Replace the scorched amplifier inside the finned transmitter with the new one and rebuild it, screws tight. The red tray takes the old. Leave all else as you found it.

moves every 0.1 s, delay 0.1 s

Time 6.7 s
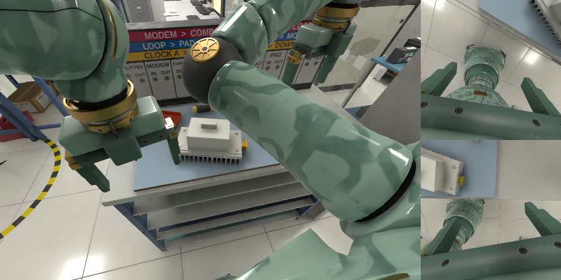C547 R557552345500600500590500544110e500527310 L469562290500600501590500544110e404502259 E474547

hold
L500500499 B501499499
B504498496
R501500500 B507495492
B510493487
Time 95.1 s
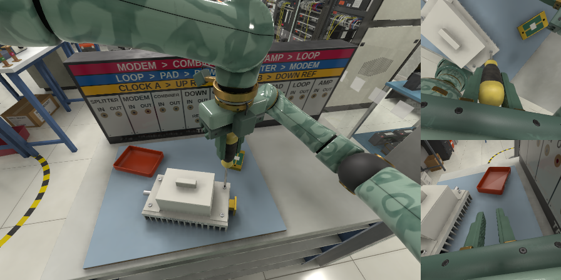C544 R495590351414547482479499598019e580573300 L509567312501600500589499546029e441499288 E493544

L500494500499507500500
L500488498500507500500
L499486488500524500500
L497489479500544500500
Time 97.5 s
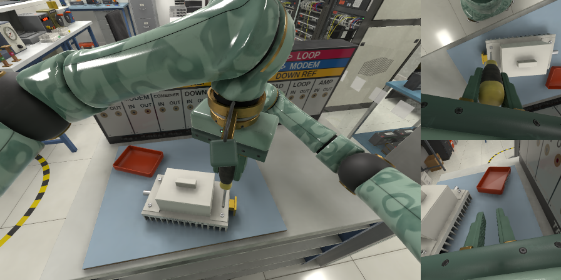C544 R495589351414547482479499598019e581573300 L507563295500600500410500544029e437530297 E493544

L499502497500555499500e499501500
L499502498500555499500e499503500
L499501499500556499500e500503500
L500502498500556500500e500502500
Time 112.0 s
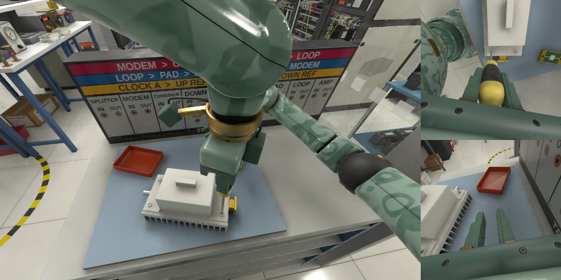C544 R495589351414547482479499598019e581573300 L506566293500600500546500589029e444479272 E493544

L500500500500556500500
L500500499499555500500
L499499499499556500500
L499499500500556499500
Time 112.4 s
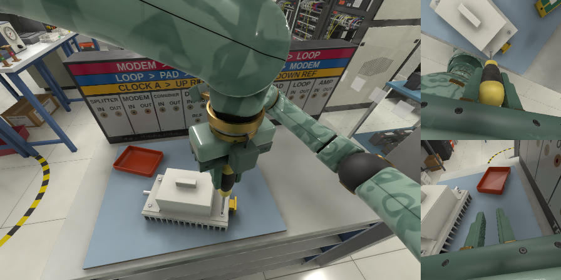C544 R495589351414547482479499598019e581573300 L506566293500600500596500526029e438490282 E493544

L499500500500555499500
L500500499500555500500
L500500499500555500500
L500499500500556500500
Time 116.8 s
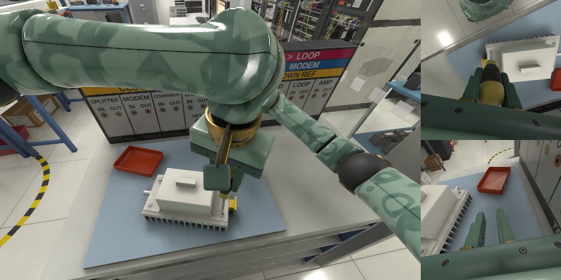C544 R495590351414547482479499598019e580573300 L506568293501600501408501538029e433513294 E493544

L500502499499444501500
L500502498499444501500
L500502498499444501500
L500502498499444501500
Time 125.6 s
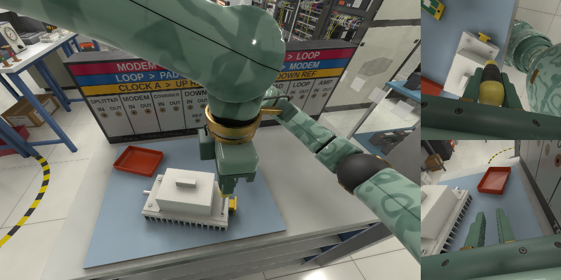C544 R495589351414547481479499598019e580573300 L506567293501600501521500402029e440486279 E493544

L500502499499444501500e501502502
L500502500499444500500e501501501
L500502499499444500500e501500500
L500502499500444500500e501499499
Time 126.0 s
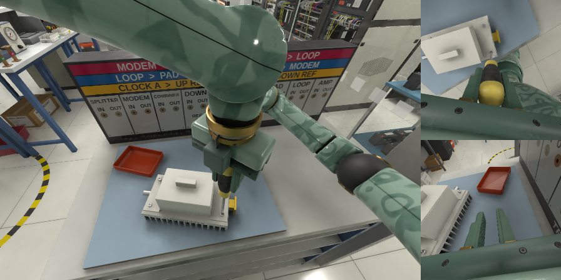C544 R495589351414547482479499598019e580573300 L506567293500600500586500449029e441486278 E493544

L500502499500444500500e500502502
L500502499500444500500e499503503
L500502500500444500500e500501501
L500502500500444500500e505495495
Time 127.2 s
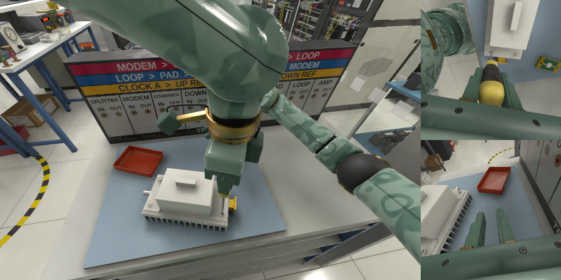C544 R495590351414547481479499598019e580573300 L506567293501600500526500597029e447478270 E493544

L500497499500505501500
L500493500500513501500
L500493500500529500500
L499497499500544499500
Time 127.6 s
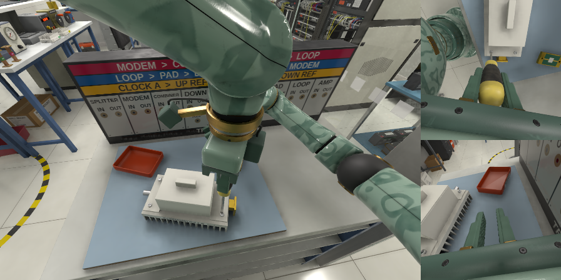C544 R495590351414547481479499598019e580573300 L506566293500600500540500592029e446478270 E493544

L499500500500550499500
L500500501500552500500
L501499502500552500500
L501499502500552500500
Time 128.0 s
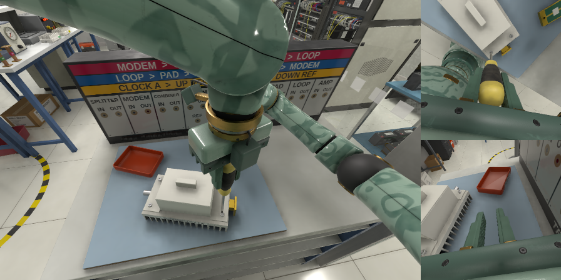C544 R495590351414547482479499598019e580573300 L506566293500600500587500549029e440486279 E493544

L500500501500552500500
L500500501500548499500
L500500501500530499500
L500500500500510500500
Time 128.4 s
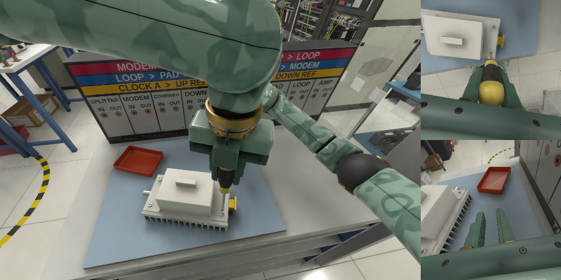C544 R495590351414547482479499598019e580573300 L506566294501600500595499469029e435497286 E493544

hold
hold
L501500497500500500500
L500501495
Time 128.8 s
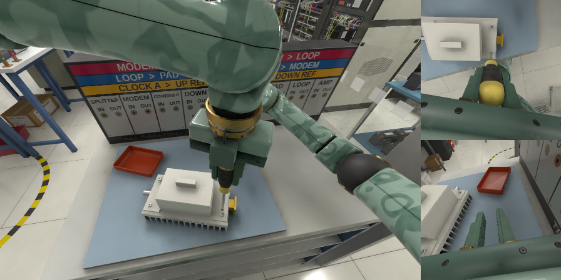C544 R495590351414547482479499598019e580573300 L506566294500600500594500466029e435498287 E493544

L500502495
L500503497
L500504499499498501500
L500504500499495501500
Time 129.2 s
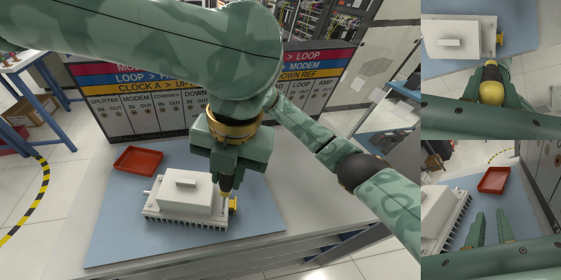C544 R495590351414547481479499598019e580573300 L506567293500600500594500466029e435498287 E493544

L500502500500491500500
L500502499501484500500
L500502499500472500500
L500502499500461500500
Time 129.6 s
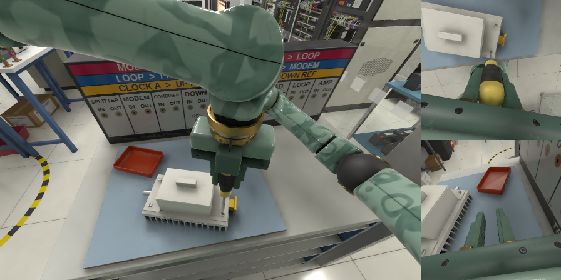C544 R495590351414547482479499598019e580573300 L506568293500600500599500485029e437497287 E493544

L500502499500456500500
L500502499500459500500
L500502500500473500500
hold
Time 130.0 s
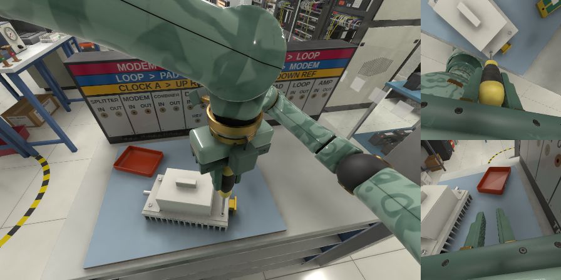C544 R495590351414547481479499598019e580573300 L506567293500600500593500538029e439489281 E493544

hold
hold
L500501499500505500500
L500499499500509500500
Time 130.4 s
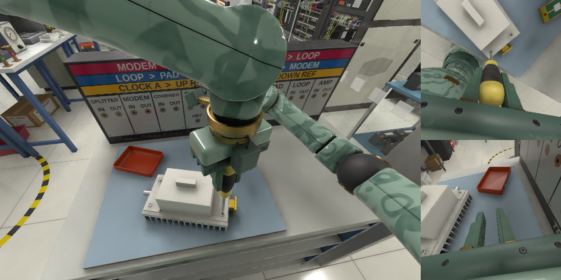C544 R495590351414547481479499598019e580573300 L506567293500600499589500545029e440488280 E493544

L500494499
L500486499500506500500
L500475499500524500500
L500468500500544499500
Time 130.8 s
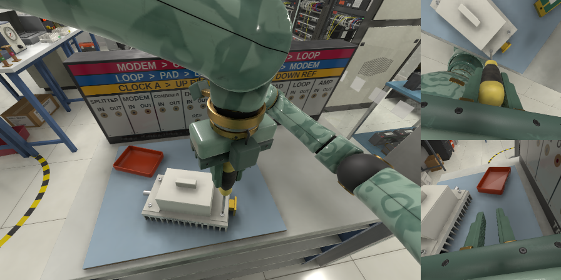C544 R495590351414547481479499598019e580573300 L506565293500600499593501536029e439488280 E493544

L497467501500553499500
L494469501500554500500
L491474501500555500500
L487479501500555500500
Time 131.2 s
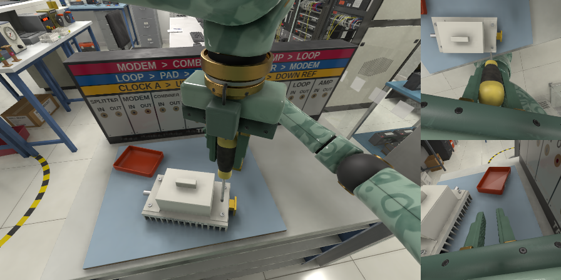C544 R495590351414547482479499598019e580573300 L505550293500600500589500455029e434492283 E493544

L479487502500555500500
L472494503500555500500
L469497504499555500500
L468499503499555500500e477531509
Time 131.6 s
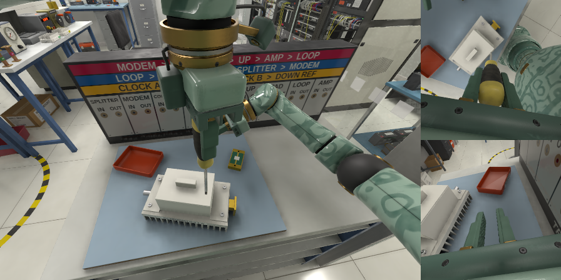C544 R495590351414547482479499598019e580573300 L496545294500600500537500407029e425500287 E493544

L469500503500555500500e476527505
L469500503500554500500e476517499
L469500503500554500500e473503491
L469500503500555500500e472497487
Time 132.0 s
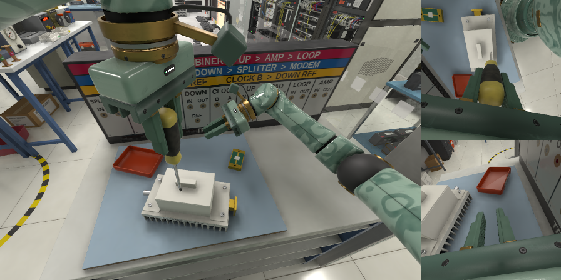C544 R495589351414547482479499598019e580573300 L481544296500600500447500415029e414511289 E493544

L469500503500555500500e472496485
L470501503500555500500e475497485
L472503502500556500500e476501486
L474504502500555500500e479506489
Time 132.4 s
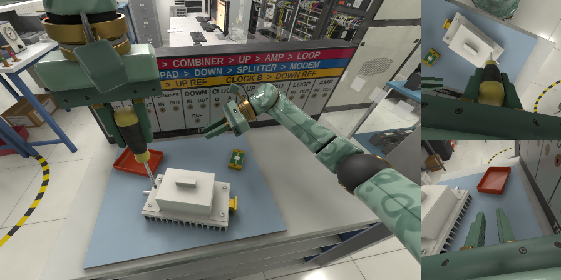C544 R495589351414547481479499598019e580573300 L468545298500600500402500481029e402510283 E493544

L481508502500556500500e485515496
L489514501500555500500e490515499
L494518501499555500500e493514500
L496518500499556499500e494514500
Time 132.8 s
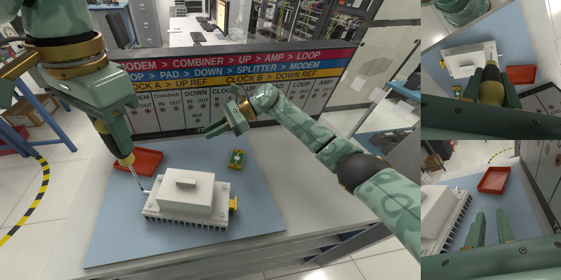C544 R495589351414547482479499598019e580574300 L460550299500600500420500559029e395516280 E493544

L497519499500556499500e496518502
L498518500500555499500e498522504
L499518500500555500500
L500517500500555500500
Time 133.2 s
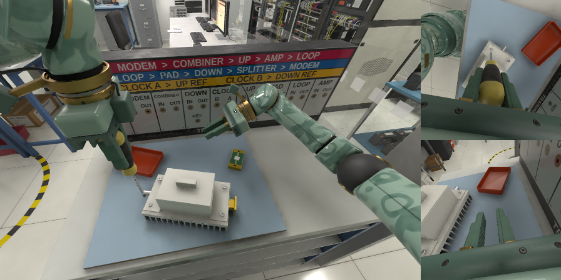C544 R495590351414547482479499598019e580573300 L459558300500600500490500599029e393524281 E493544

L500516500500555499500
L499515500500551499500
L499509499500532500500
hold
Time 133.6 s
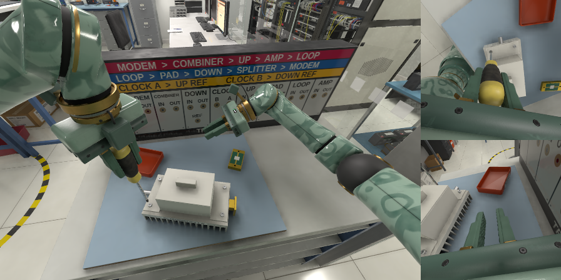C544 R495590351414547481479499598019e580573300 L459566300500600500562500579029e394538284 E493544

hold
L501499499500500500500
hold
L501502499
L502505499
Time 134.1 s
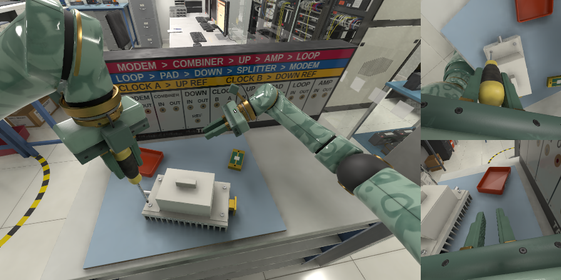C544 R495590351414547481479499598019e580573300 L459566300500600500565500576029e395539284 E493544

L502507499
L501507499
L500504499
hold
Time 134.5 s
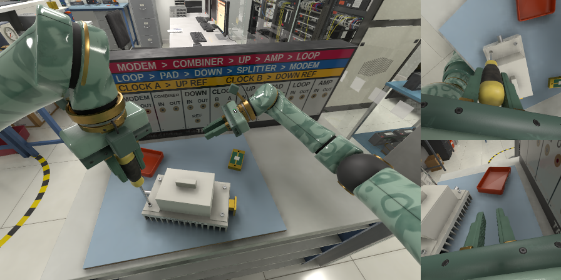C544 R495590351414547481479499598019e580573300 L460568300500600500565500576029e395542284 E493544

hold
L500502500500491500500
L500503500500480500500
L499503500500465500500
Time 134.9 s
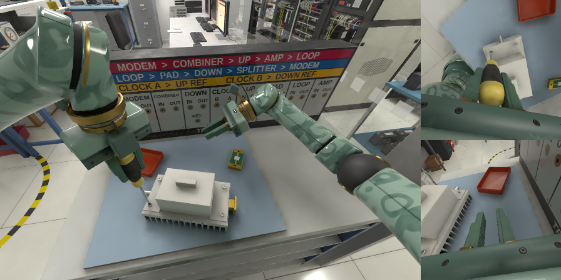C544 R495590351414547482479499598019e580573300 L460568300500600500564500577029e395541284 E493544

L499503500500452500500e493489496
L500503500499445501500
L500502499499444501500
L500502499500444501500
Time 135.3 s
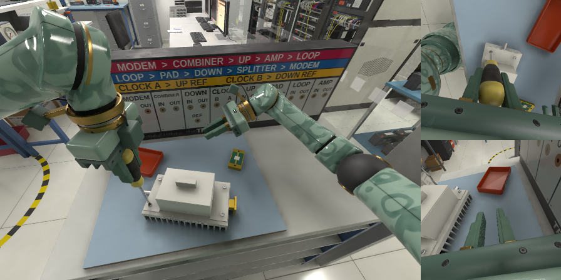C544 R495590351414547481479499598019e580573300 L460568300500600500501500600029e393535283 E493544

L499502499499443501500
L499502499499443501500
L499502499499444501500
L500502498499444501500
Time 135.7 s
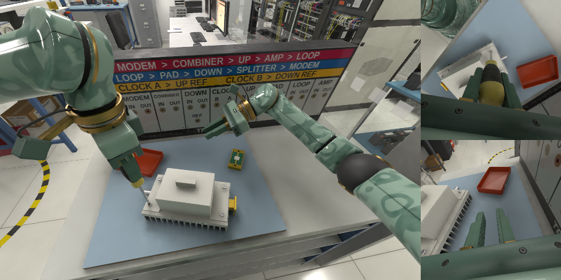C544 R495590351414547481479499598019e580573300 L460568300501600501427500568029e391526280 E493544

L500502498498444501500
L500502499498444501500
L500502498498443500500
L500502498499443500500
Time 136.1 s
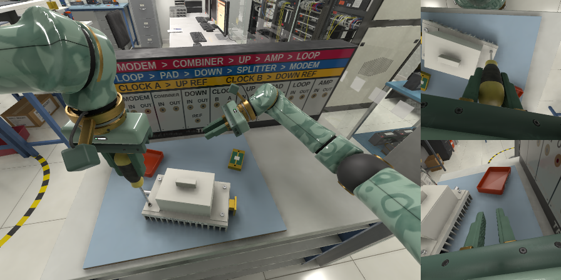C544 R495590351414547481479499598019e580573300 L460568300500600501400500492029e391516278 E493544

L500502498499444500500
L500502499498444500500
L500502499498444500500
L500502498499444500500
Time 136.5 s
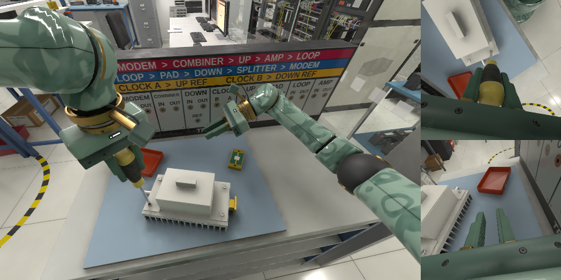C544 R495589351414547481479499598019e580573300 L459568300500600501439500421029e392507275 E493544

L501502498499444500500
L501502499499443500500
L500502499499443500500
L500502499499444500500
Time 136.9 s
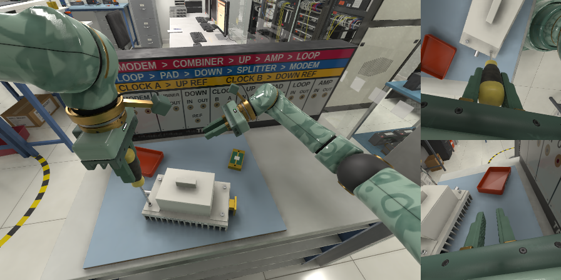C544 R495589351414547481479499598019e580573300 L460568300499600501517501402029e395498271 E493544

L500502499499444500500
L500502499499443500500e509484493
L500502499500443500500e504494497
L500502499500444500500e502497499
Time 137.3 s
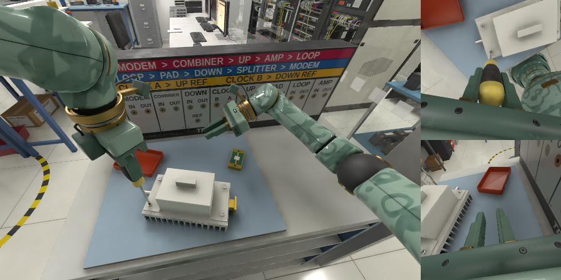C544 R495589351414547481479499598019e580573300 L459568300500600500584500446029e399490268 E493544

L500502499499444500500e501499500
L500502500500443500500e500501501
L500502499500443500500e499502501
L500502499500444500500e500500500
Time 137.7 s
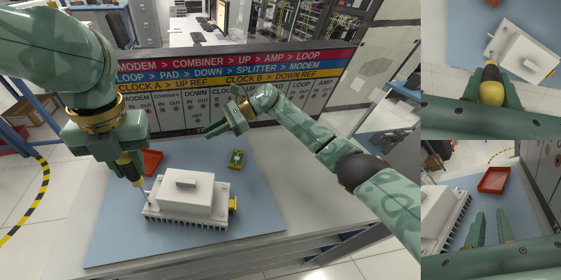C544 R495590351414547482479499598019e580573300 L460568300500600500599500517029e400489267 E493544

L500502499500444500500
L500502500499444500500
L500502500499443500500
L500502499499443501500
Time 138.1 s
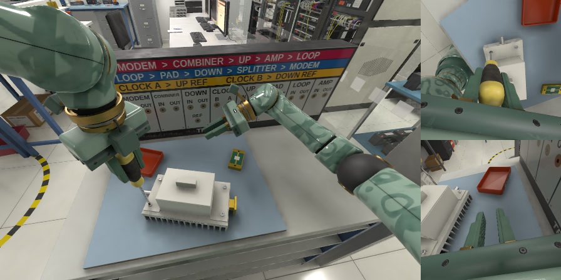C544 R495589351414547481479499598019e580573300 L460568300500600500546500589029e403485265 E493544

L500502498499448501500e533472484
L499502499500467501500e529477487
L499502499500488501500
hold
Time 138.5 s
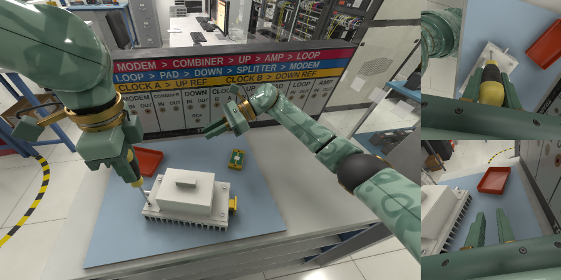C544 R495589351414547481479499598019e580573300 L460568300501600500481500598029e413474259 E493544

hold
L499497499499504501500
L499493499500512501500e489507502
L499494499500530500500e472522512
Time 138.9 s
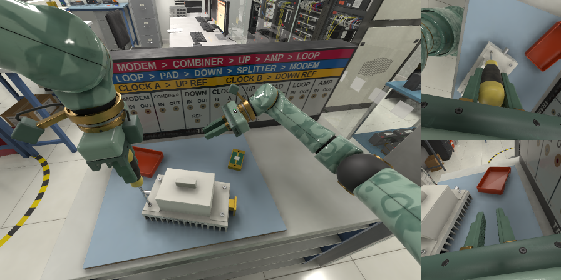C544 R495590351414547481479500598019e580573300 L460568300501600500479500598029e414474259 E493544

L499497499500547499500e468530517
L499499500500554499500
L500499500500555500500
L501499499500555500500
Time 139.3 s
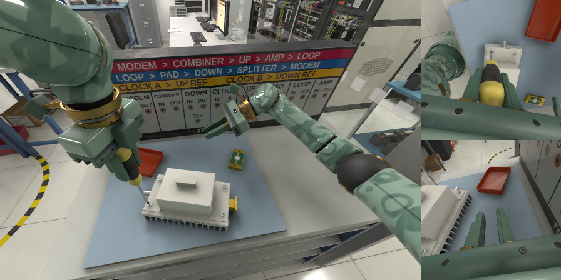C544 R495589351414547482479499598019e580573300 L459566299500600500539500592029e402484264 E493544

L500500499500556499500
L499500500500556499500
L499500500500556500500
L500500499500555500500
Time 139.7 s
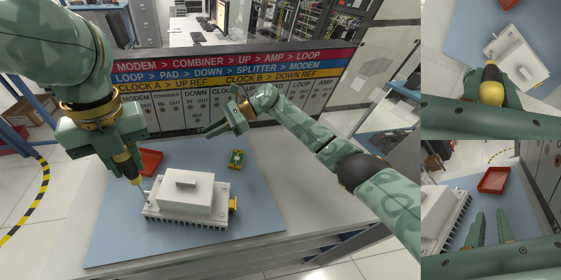C544 R495589351414547482479499598019e580573300 L459566299500600500594500533029e396494269 E493544

L500500499500555500500
L500500499500555499500
L500499499499555499500
L500499499500556500500
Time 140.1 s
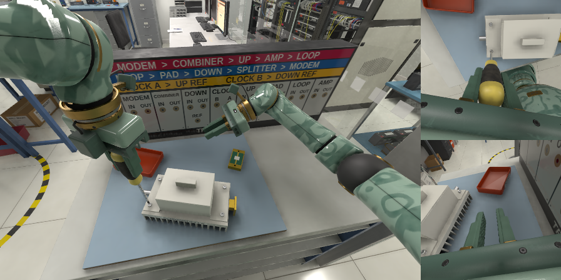C544 R495589351414547482479499598019e580573300 L459566300500600500588500452029e392504273 E493544

L500500500500555500500
L500500500500556500500
L499500500500556499500
L500500499500555499500
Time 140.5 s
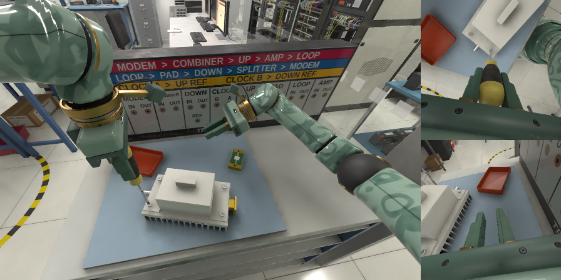C544 R495589351414547482479499598019e580573300 L459566300500600499523500403029e391513276 E493544

L500500499500555499500
L500499499500555500500
L500499500501556500500
L500500499500556499500
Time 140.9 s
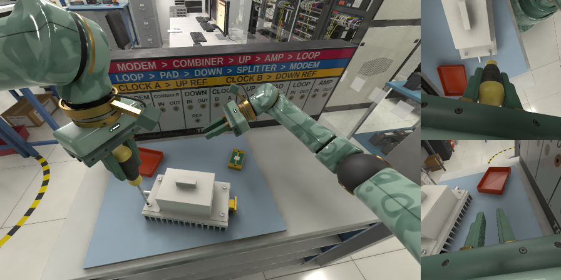C544 R495589351414547482479499598019e580573300 L459566300500600499443499418029e390521279 E493544

L500500499500555499500
L500499500500555499500
L500499499500556500500
L500500499500556500500e502506502
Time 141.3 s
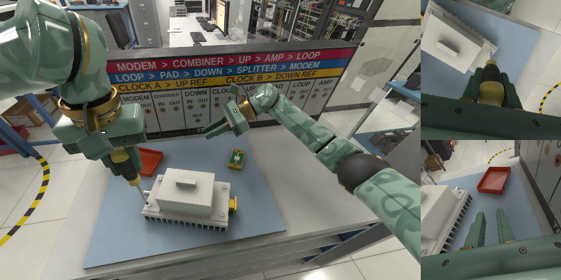C544 R495589351414547482479499598019e580573300 L459566300500600499401500486029e391530281 E493544

L500500499500555499500e499499499
L500499499500555499500e499498499
L500499499500556499500e500500500
L500499500500555499500e500500500
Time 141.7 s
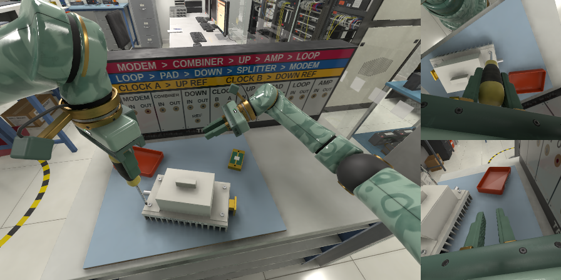C544 R495590351414547482479499598019e580573300 L459566300500600499424500565029e391532282 E493544

L499500499500551499500e499500499
L499500499500533500500
hold
L501499500500502500500
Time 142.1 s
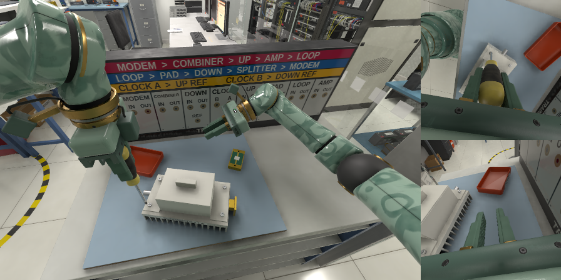C544 R495590351414547481479499598019e580573300 L458566299500600499482501598029e391532282 E493544

hold
hold
L503500499501500500500
L506501499
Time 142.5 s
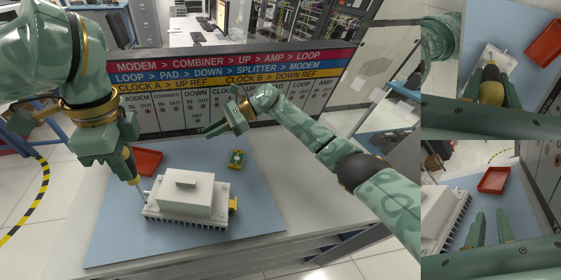C544 R495590351414547481479499598019e580573300 L458566300500600499484501599029e392532282 E493544

L505503499
L501504500
L500504500500498499500
L500503499501495499500
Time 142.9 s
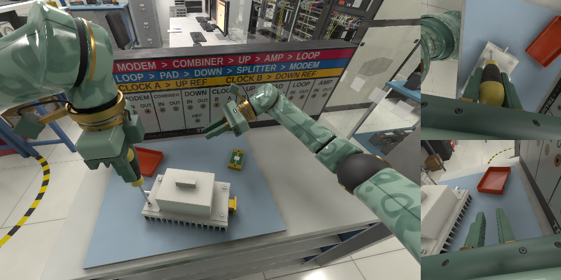C544 R495590351414547481479499598019e580573300 L460568300500600500484500599029e393533283 E493544

L500502499501491500500
L500502500500484500500
L500502500500468500500
L500502500500452500500
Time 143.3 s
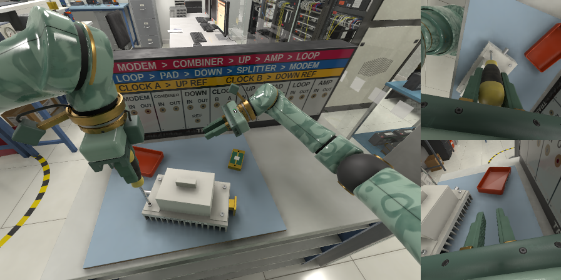C544 R495590351414547482479499598019e580573300 L460568300500600501471499596029e392532282 E493544

L500502500500445500500
L500502500499444500500
L500502500499445500500
L500502499499444500500
